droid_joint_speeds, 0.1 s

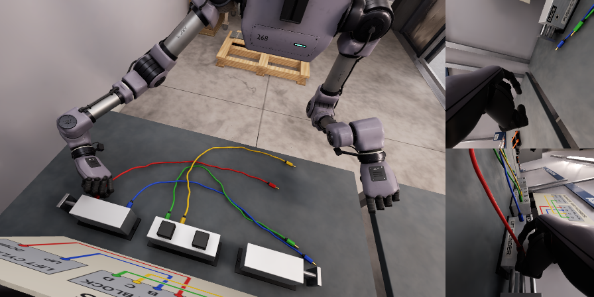R joints 29 36 52 97 -67 -131, 610 -454 50, 71 9 -70, 14 96 26, 1, tips 11 35 108, 22 56 111, 5 46 63, -12 43 56, -28 40 51. L joints -7 3 127 -25 -70 -16, 434 384 164, 16 59 -79, -99 8 -14, 11, tips 16 -28 109, 23 -65 109, 5 -43 74, -11 -40 66, -27 -38 60. Torso joints 531. Base. Camera 780 -51 700, -60 -8 -79, -24 97 9

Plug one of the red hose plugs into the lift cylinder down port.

[0.00, 0.00, 0.00, 0.00, 0.00, 0.00, 1.00, -0.004, -0.045, 0.043, 0.009, 0.045, 0.045, 0.000, 0.000, 0.000, 0.000, 0.000, 0.000, 0.000, 0.000, 0.000, 0.00, 0.00, 0.00, 0.00, 0.00, 0.00, 0.88, 0.000, 0.000, 0.000, 0.000, 0.000, 0.000, 0.000, 0.000, 0.000, 0.000, 0.000, 0.000, 0.000, 0.000, 0.000, 0.000, -0.003, 0.000, -0.01]
